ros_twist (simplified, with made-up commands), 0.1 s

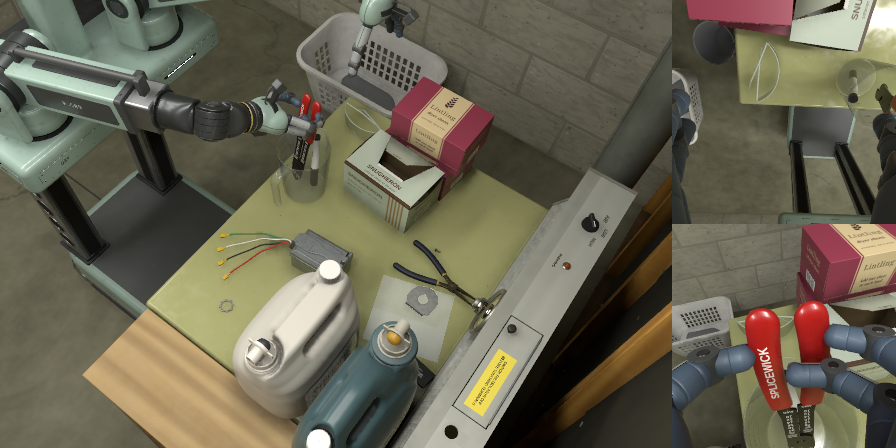R 546 152 237, 24 84 -48, 96 -26 2, 31, tips 0 -28 130, 12 33 133, -12 8 125. L 598 304 324, 1 0 -100, 0 -100 0, 126, tips 0 75 145, 12 -74 147, -12 -74 147. Camera 1106 -534 1256, -30 42 -86, 80 60 2

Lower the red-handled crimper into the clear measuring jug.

right_twist: {linear: {x: -0.001, y: 0.000, z: -0.086}, angular: {x: 0.00, y: 0.00, z: 0.00}}
right_gripper: {position: 0.017}
right_thumb: {thumb_x: 0.000, thumb_y: 0.000, thumb_z: 0.000}
right_index: {index_x: 0.000, index_y: 0.000, index_z: 0.000}
right_middle: {middle_x: 0.000, middle_y: 0.000, middle_z: 0.000}
left_twist: {linear: {x: 0.000, y: 0.000, z: 0.000}, angular: {x: 0.00, y: 0.00, z: 0.00}}
left_gripper: {position: 0.126}
left_thumb: {thumb_x: 0.000, thumb_y: 0.000, thumb_z: 0.000}
left_index: {index_x: 0.000, index_y: 0.000, index_z: 0.000}
left_middle: {middle_x: 0.000, middle_y: 0.000, middle_z: 0.000}
